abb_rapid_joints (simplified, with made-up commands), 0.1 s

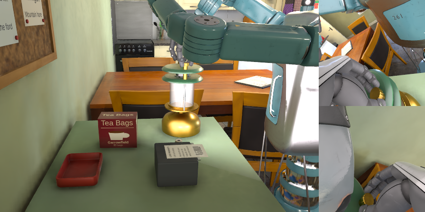R joints 134 22 -108 113 83 -85 107, 485 -81 285, 0 0 -100, 95 -32 0, 23, tips 15 28 125, 24 66 125, 7 66 126. L joints 100 21 -72 82 121 -90 -57, 449 29 284, 0 0 -100, 55 83 0, 23, tips 17 -27 124, 24 -65 125, 7 -66 125. Torso joints 275. Base. Camera 312 959 441, 23 -92 -32, -97 -24 0
T_ROB_R: MoveAbsJ [134.2,22.1,-107.8,112.6,83.0,-84.7,106.6], v10, fine, tool0;
T_ROB_R: g_MoveTo 22.6;
T_ROB_R: Set_thumb [14.8,28.4,124.6];
T_ROB_R: Set_index [24.0,66.0,125.4];
T_ROB_R: Set_middle [6.6,66.0,125.6];
T_ROB_L: MoveAbsJ [100.2,21.0,-71.7,81.9,120.9,-89.9,-57.0], v10, fine, tool0;
T_ROB_L: g_MoveTo 23.2;
T_ROB_L: Set_thumb [16.9,-27.4,124.5];
T_ROB_L: Set_index [24.2,-65.4,125.2];
T_ROB_L: Set_middle [6.7,-65.8,125.4];
Set_torso [275.3];
Set_base [0.0,0.0,0.0];

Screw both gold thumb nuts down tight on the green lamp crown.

T_ROB_R: MoveAbsJ [135.1,22.3,-106.9,111.8,84.3,-85.4,105.3], v40, fine, tool0;
T_ROB_R: g_MoveTo 37.0;
T_ROB_R: Set_thumb [14.8,18.9,124.6];
T_ROB_R: Set_index [24.0,74.5,125.4];
T_ROB_R: Set_middle [6.6,74.6,125.6];
T_ROB_L: MoveAbsJ [101.3,21.0,-71.0,81.5,121.6,-90.8,-56.2], v50, fine, tool0;
T_ROB_L: g_MoveTo 38.2;
T_ROB_L: Set_thumb [15.9,-17.3,124.5];
T_ROB_L: Set_index [24.2,-75.9,125.2];
T_ROB_L: Set_middle [6.7,-76.3,125.4];
Set_base [0.0,0.1,0.0];
